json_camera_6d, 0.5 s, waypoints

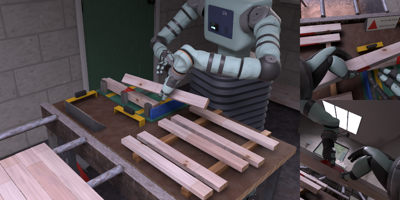R 55 -94 1305, -30 76 -58, -37 -65 -67, 48, tips 13 9 104, 17 70 105, 3 70 106. L 60 -39 1264, -10 19 98, 41 -88 22, 36, tips 12 -16 104, 18 -63 105, 3 -64 105. Base. Camera 705, 1 -89 -45
{"right": {"position": [0.055, -0.094, 1.305], "rotation": [0.881, -0.017, -0.474, -0.370, -0.648, -0.666], "gripper": 0.048, "thumb": [0.013, 0.009, 0.104], "index": [0.017, 0.070, 0.105], "middle": [0.003, 0.070, 0.106]}, "left": {"position": [0.060, -0.039, 1.264], "rotation": [-0.904, -0.427, -0.010, 0.414, -0.883, 0.220], "gripper": 0.036, "thumb": [0.012, -0.016, 0.104], "index": [0.018, -0.063, 0.105], "middle": [0.003, -0.064, 0.105]}, "base": [0.000, 0.000, 0.000]}

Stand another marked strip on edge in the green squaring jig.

{"right": {"position": [0.047, -0.065, 1.293], "rotation": [0.879, -0.011, -0.478, -0.365, -0.660, -0.656], "gripper": 0.019, "thumb": [0.013, 0.024, 0.105], "index": [0.017, 0.053, 0.106], "middle": [0.003, 0.052, 0.106]}, "left": {"position": [0.060, -0.039, 1.263], "rotation": [-0.904, -0.427, -0.010, 0.414, -0.883, 0.221], "gripper": 0.021, "thumb": [0.017, -0.055, 0.088], "index": [0.017, -0.036, 0.096], "middle": [0.003, -0.049, 0.101]}, "base": [0.000, 0.000, 0.000]}
